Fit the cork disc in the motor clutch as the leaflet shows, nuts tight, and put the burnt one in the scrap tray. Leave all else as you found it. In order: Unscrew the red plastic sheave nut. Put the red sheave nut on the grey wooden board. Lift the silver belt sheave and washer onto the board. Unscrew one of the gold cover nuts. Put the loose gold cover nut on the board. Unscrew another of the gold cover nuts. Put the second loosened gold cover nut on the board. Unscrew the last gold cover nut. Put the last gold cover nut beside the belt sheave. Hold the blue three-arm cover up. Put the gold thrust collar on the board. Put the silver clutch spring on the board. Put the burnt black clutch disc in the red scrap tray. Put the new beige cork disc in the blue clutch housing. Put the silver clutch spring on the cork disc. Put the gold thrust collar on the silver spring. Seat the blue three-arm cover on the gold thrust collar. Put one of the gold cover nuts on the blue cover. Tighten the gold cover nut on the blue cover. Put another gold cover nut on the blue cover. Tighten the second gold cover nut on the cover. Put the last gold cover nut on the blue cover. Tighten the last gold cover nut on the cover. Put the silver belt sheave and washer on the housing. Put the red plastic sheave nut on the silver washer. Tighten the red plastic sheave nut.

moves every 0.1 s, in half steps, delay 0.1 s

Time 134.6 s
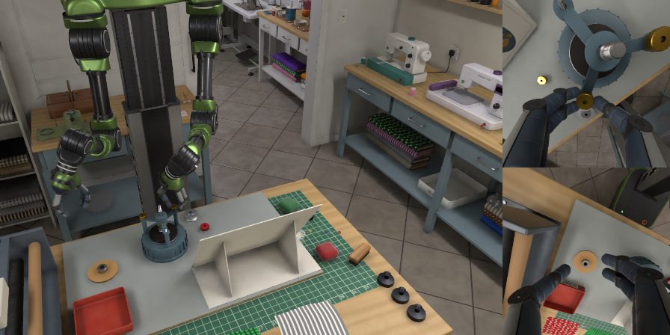C533 R351720525500600501561499579045t500468645i512530646m488530646e356704615 L428741553499600500408500539018t500519645i512483647m488484646e452695633

L501498501500380500500t500492497
L501498501499368501500t500491497m500508498
L501498501499366501500m500508497
L501498501499366501500
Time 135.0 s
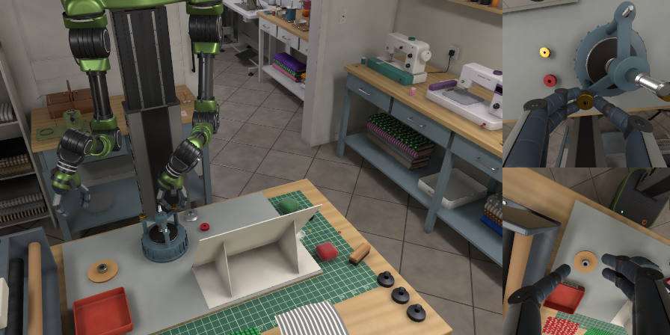C533 R351720525500600501561499579045t500468645i512530646m488530646e356704615 L428741553501600501405501470016t500518645i512485646m488485646e452699642

L501498501499366501500
L501498501497374500500t500493497i500505498m500505498
L501496501497414500500t500498499i500502499m500502499
L501496501497466500500t500501500i500499500m500499500
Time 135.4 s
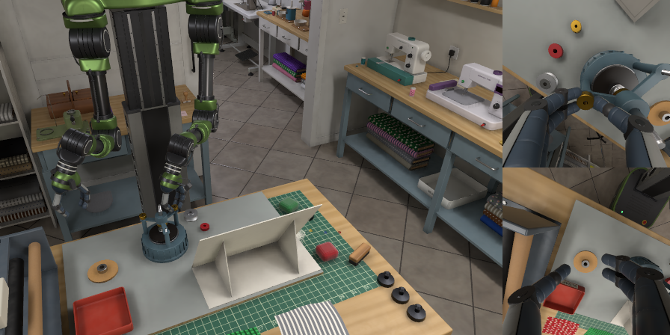C533 R351720525500600501561499579045t500468645i512530646m488530646e356704615 L428741553500600501455501411016t500518644i512485646m488485646e451702651

L501498501497534500500t500502500i500498500m500498500
L500498503499588499500t500503500i500497500m500497500
L500498503499618499500t500504500i500496500m500496500
L498498504500630500500i500497500
